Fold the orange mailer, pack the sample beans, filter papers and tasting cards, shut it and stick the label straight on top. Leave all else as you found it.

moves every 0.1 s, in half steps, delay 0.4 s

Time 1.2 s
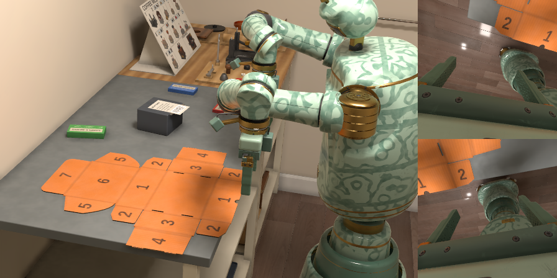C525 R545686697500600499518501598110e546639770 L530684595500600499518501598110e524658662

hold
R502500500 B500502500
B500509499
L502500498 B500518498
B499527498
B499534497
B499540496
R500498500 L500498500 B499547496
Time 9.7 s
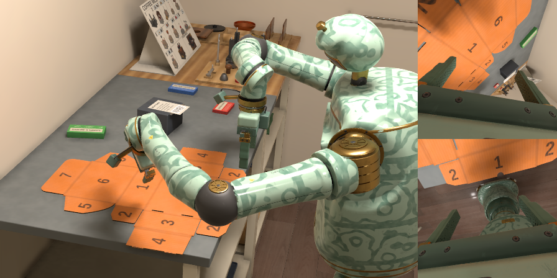C525 R533686631500600499523501597110e537639703 L464700637490577562464439570110e511667544

L500504447466528506500e493486515
L499498451469526504500e496486511
L499498453471524503500e496486511
L498494457473522503500e496486509
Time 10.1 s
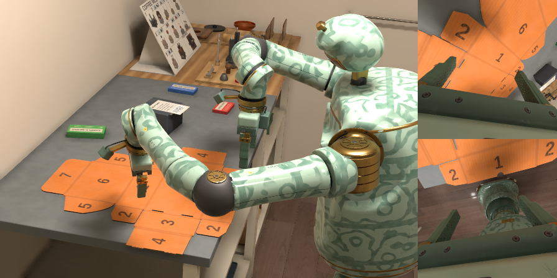C525 R533686631500600499523501597110e537639703 L464703625497592539485461591110e509664547

L497492461477520504500e496488509
L496492465479518502500e499490508
L496492469482516501500e499490508
L497492473484514501500e499492506
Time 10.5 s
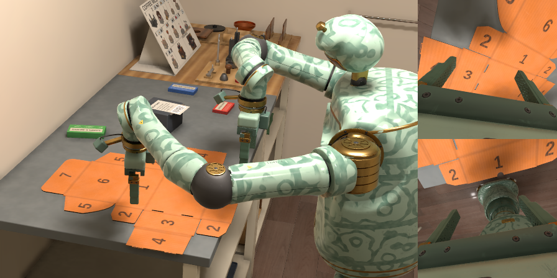C525 R533686631500600499523501597110e537639703 L464703616500598522502478598110e509661549

L498492477487512502500
L497492483490510500500
L498494487492508500500
L500496492
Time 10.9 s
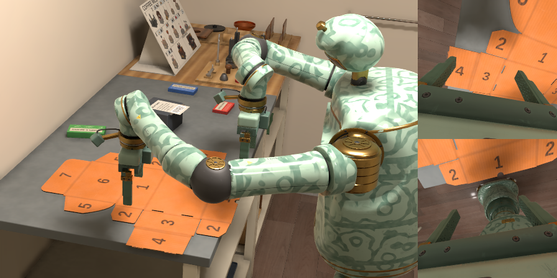C525 R533686631500600499523501597110e537639703 L463702609500600507515493599110e508659550

L501498496498502500500
hold
hold
hold
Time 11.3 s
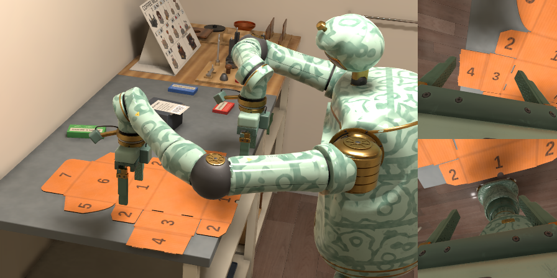C525 R533686631500600499523501597110e537639703 L462700606500600501522499598110e508658551

hold
hold
L502498498
hold
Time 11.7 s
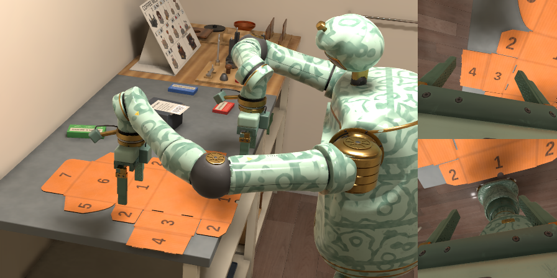C525 R533686631500600499523501597110e537639703 L462700605500600500522500597110e508657551

hold
L502498500
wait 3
R505500497496500497500
R510500492493502495500e499506504
R514500488491502492500e501500506
R517500483488504490500e500504508
R522500478483504485500e500508510
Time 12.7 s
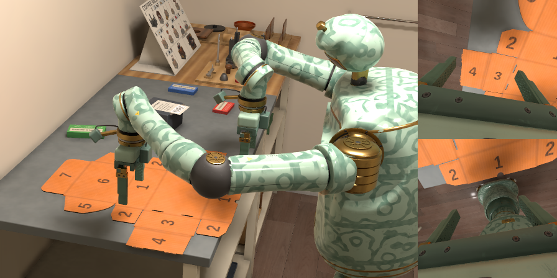C525 R533686630501600499523501597110e536640703 L462700605500600500522500597110e508657551

R528496473477506479500e501508514
R532492469476510477500e501512516
R537486464473514472500e501516518
R540480459469516468500e502516523
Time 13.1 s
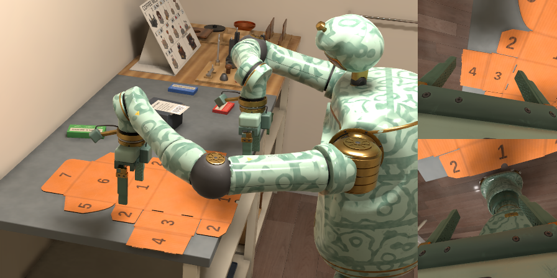C525 R536686627509599489525508596110e537641705 L462700605500600500522500597110e508657551

R541468455464520463500e502518521
R539456452463524458500e503520525
R536444450460528452500e503524525
R528430448459534446500e505522527
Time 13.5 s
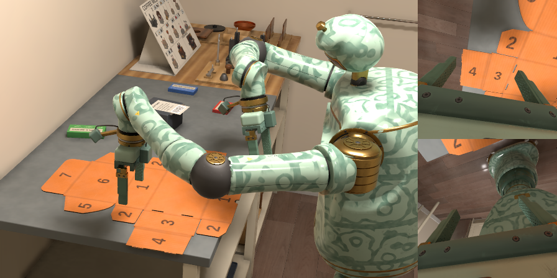C525 R544683620526592469537521591110e537643708 L462700605500600500522500597110e508657551

R515418450458540439500e507524530
R498406455460544433500e507524528
R481398462461548428500e509528530
R457396471462550422500e510526532
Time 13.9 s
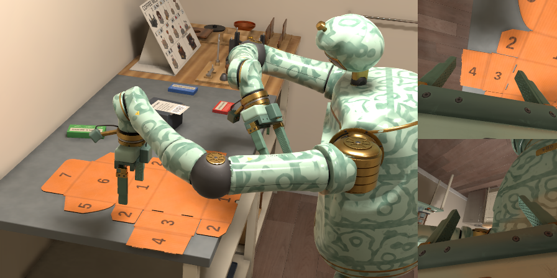C525 R551672609543567439562527574110e538647713 L462700605500600500522500597110e508657551

R430398483463554416500e511530530
R405410496468556411500e512532533
R386428513471558407500e514530533
R371450527474558401500e514528531
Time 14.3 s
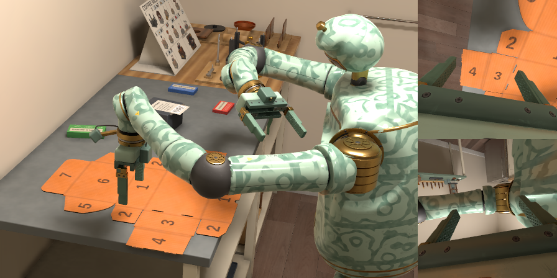C525 R547651601541523412590502543110e539651720 L462700605500600500522500597110e508657551

R362478539476558400500
R360508551478558398500
R369536559483558397500e514518523
R387560562489554398500e511512518
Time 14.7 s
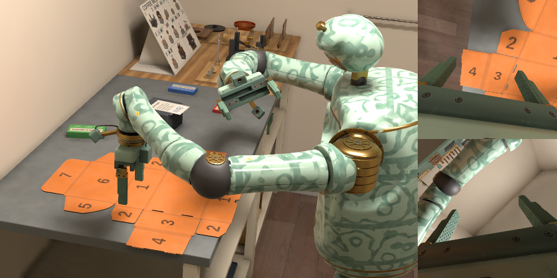C525 R524636603503486401583445510110e542657726 L462700605500600500522500597110e508657551

R406584566493552399500e510508514
R429600566496552404500e506504509
R455608567501550407500e505498507
R482612566506546412500e503494505
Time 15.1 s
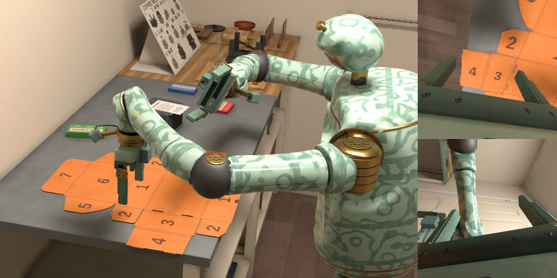C525 R496642614454491411525403497110e545660731 L462700605500600500522500597110e508657551

R504608564509542418500e503492505
R525604564513540421500e502490502
R543596563518538426500e501490504
R556584561521534433500e501490504
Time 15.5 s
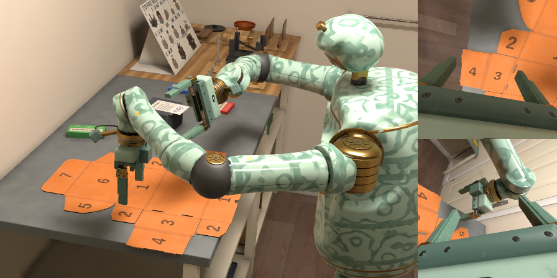C525 R485664628433531432457410501110e546661733 L462700605500600500522500597110e508657551

R564572561524528439500e502490502
R568558560524524446500e502492502
R569546558525520452500e502492502
R567536555525518456500e500492500
